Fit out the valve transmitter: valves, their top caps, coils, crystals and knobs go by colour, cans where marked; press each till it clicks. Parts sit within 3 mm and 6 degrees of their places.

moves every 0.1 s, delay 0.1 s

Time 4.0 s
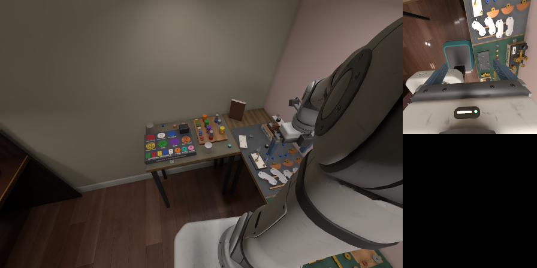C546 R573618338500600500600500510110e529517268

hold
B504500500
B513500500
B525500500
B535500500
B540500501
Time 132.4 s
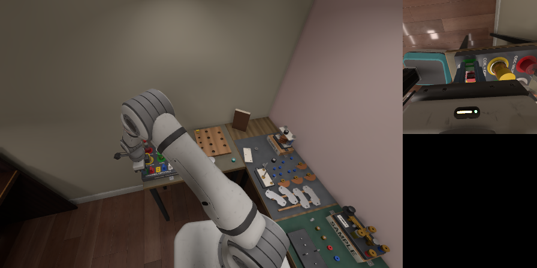C546 R422693365499600501478499598020e466563326

hold
R501509499500499499507
R500502500499499500510
R500500500499500500509
hold
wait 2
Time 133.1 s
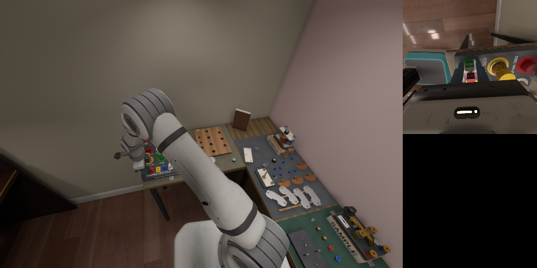C546 R422693365500600500478500598029e467563325

hold
R500489500
R501477500500501500500
R503465502501507500500
R505459506500514500500
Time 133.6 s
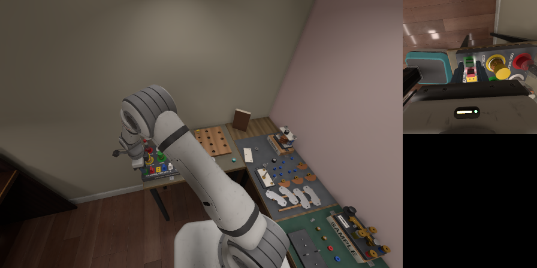C546 R423684365500600500482499598029e470557323

R511459512500517500500
R518463520500518500503
R524471527500518500500
R528480532500518500500
R531490534500518499500
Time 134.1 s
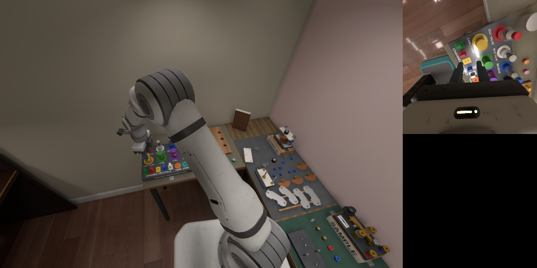C546 R433667376499600501515500599032e481548323

R532496535500518499500
R532501536500518500500
R532504536500518500503
R532505536500518500500
R532505536500518500500
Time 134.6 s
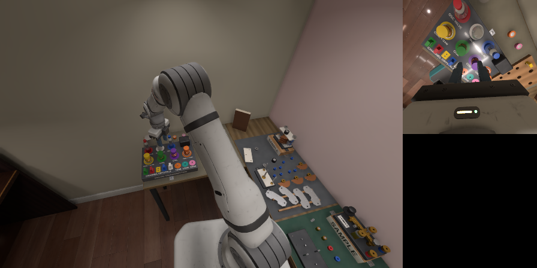C546 R450667395500600500547500588035e490551333

R532505536500518500500
R532506536500518500503
R531505536501518500500
R532505536501518499500
R532505535500518499500
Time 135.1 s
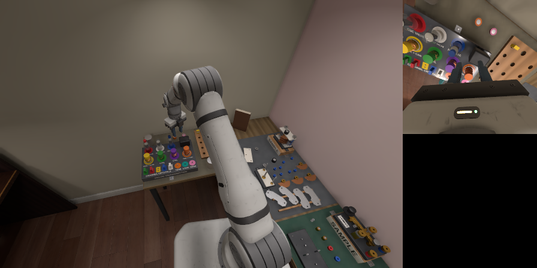C546 R468670415500600500574500568038e498558344

R531507535500518500500
R531509535500518500500
R531512535501518500500
R530517534501518500500
R528521531500518500500
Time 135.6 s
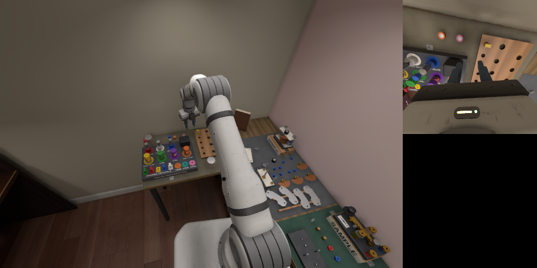C546 R485676433500600500592500539038e506571355

R522527525500515500500
R516531519501512500500
R509527511
R504519504500502500500
R501509501
